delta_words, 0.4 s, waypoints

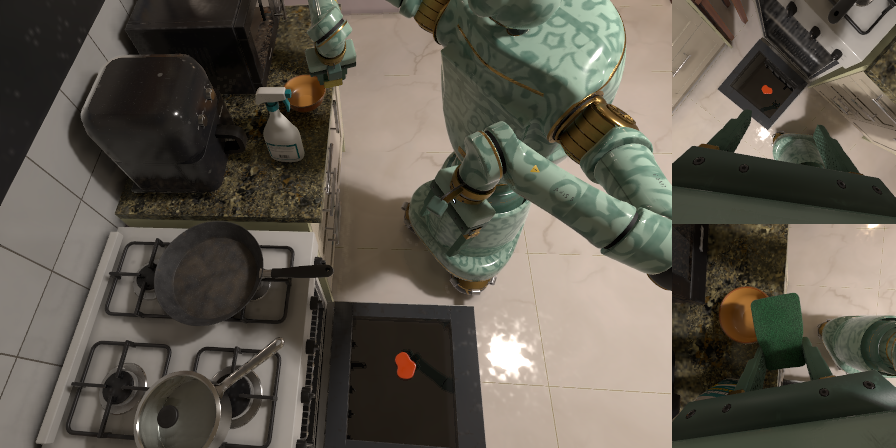R -72 743 806, -6 93 37, 98 -2 21, 46. L 141 702 340, -25 96 -13, -42 1 91, 87. Camera 1715, -7 89 46, 100 8 0

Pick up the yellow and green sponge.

R right 28 down 4 near 63 tipnear 1 cw 18 tipright 1 close 3 L left 21 down 12 away 23 tipnear 2 cw 2 tipleft 5
